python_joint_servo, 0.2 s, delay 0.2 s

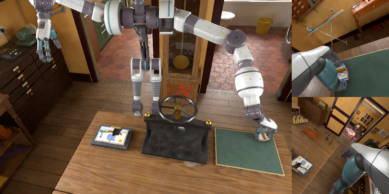R joints 12 115 17 118 98 -61 38, 561 -408 580, 0 0 -100, 100 0 0, 119, tips 21 -14 152, 30 130 154, 6 130 155. L joints 89 63 -111 59 63 -70 117, 625 818 42, 0 2 -100, 26 -97 -2, 56, tips 21 -19 153, 30 -96 154, 6 -96 154. Torso joints 546. Base. Camera 1468 242 1098, -73 -13 -67, -12 99 -6
right.servo_j([0.212, 2.006, 0.292, 2.066, 1.716, -1.068, 0.659])
right.gripper.move(0.119)
right.move_thumb(0.021, -0.014, 0.152)
right.move_index(0.030, 0.130, 0.154)
right.move_middle(0.006, 0.130, 0.155)
left.servo_j([1.545, 1.097, -1.946, 1.037, 1.094, -1.228, 2.043])
left.gripper.move(0.056)
left.move_thumb(0.021, -0.019, 0.153)
left.move_index(0.030, -0.096, 0.154)
left.move_middle(0.006, -0.096, 0.154)
torso.move(0.546)
base.move(0.000, 0.000, 0.000)

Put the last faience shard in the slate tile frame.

right.servo_j([0.209, 2.006, 0.290, 2.066, 1.715, -1.067, 0.659])
left.servo_j([1.628, 1.234, -1.956, 1.387, 0.956, -1.309, 2.101])
left.gripper.move(0.041)
left.move_thumb(0.023, -0.030, 0.152)
left.move_index(0.030, -0.088, 0.153)
left.move_middle(0.006, -0.091, 0.153)
torso.move(0.547)
